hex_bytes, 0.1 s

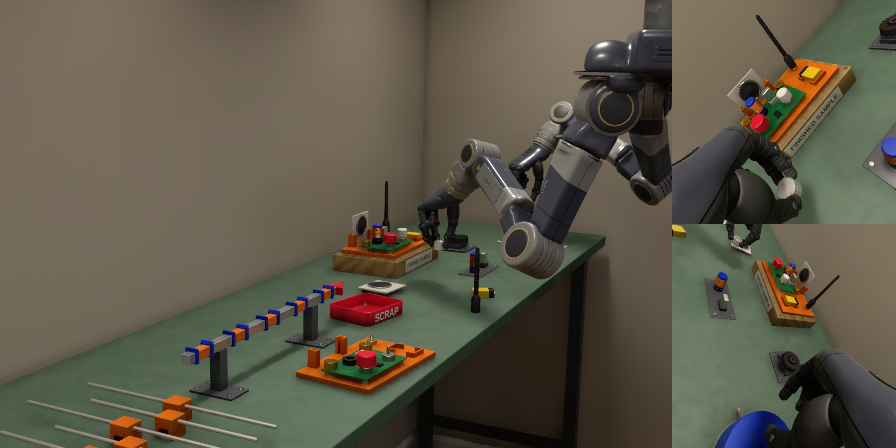R 501 396 2442, 0 100 0, -95 0 -30, 17, tips 15 25 124, 15 70 126, 6 43 74, -10 40 66, -21 39 59. L 238 440 2081, -1 100 2, 69 2 -73, 15, tips 16 -31 125, 24 -60 126, 6 -62 125, -11 -43 56, -22 -41 51. Base. Camera 533, 0 19 98, 100 -1 0

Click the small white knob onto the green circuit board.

800800800800800800D488008008008008008008008008008008008008008008006F28A27FF8027F6790FF6800800800800800800800800800800800800800800800800800800
